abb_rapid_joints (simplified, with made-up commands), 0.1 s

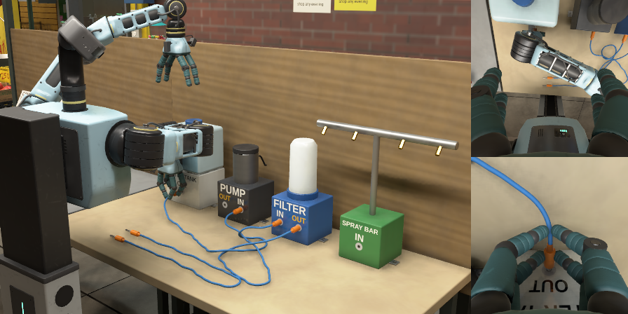R joints 81 -7 -94 59 82 -82 -19, 492 88 55, 5 0 -100, 8 100 0, 1, tips 18 -8 132, 19 10 132, -19 12 130, -19 -12 130. L joints 146 -5 -130 46 -24 106 -51, 463 17 458, 0 0 -100, 0 -100 0, 112, tips 19 66 131, 19 -66 131, -19 -66 131, -19 66 131. Torso joints 719. Base. Camera -929 -1292 735, 76 59 -27, 61 -79 -1
T_ROB_R: MoveAbsJ [81.3,-6.6,-94.2,58.9,81.7,-81.7,-19.1], v10, fine, tool0;
T_ROB_R: g_MoveTo 1.4;
T_ROB_R: Set_thumb [18.1,-8.0,131.9];
T_ROB_R: Set_index [18.6,9.6,132.4];
T_ROB_R: Set_middle [-18.6,12.1,129.7];
T_ROB_R: Set_ring [-18.6,-12.2,129.9];
T_ROB_L: MoveAbsJ [145.6,-5.2,-129.8,45.9,-23.6,105.7,-50.5], v10, fine, tool0;
T_ROB_L: g_MoveTo 111.7;
T_ROB_L: Set_thumb [18.6,66.1,131.0];
T_ROB_L: Set_index [18.6,-66.1,131.0];
T_ROB_L: Set_middle [-18.6,-66.1,131.0];
T_ROB_L: Set_ring [-18.6,66.1,131.0];
Set_torso [719.0];
Set_base [0.0,0.0,0.0];

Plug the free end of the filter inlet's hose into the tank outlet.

T_ROB_R: MoveAbsJ [81.3,-8.3,-94.1,53.5,81.0,-80.9,-22.3], v300, fine, tool0;
T_ROB_R: g_MoveTo 0.0;
T_ROB_R: Set_thumb [19.1,30.4,100.6];
T_ROB_R: Set_index [18.6,-41.1,80.6];
T_ROB_R: Set_middle [-18.6,-33.6,88.1];
T_ROB_R: Set_ring [-18.6,34.0,88.1];
T_ROB_L: MoveAbsJ [144.8,-5.6,-130.0,44.6,-23.8,106.1,-51.0], v60, fine, tool0;
Set_base [-0.1,0.0,0.0];
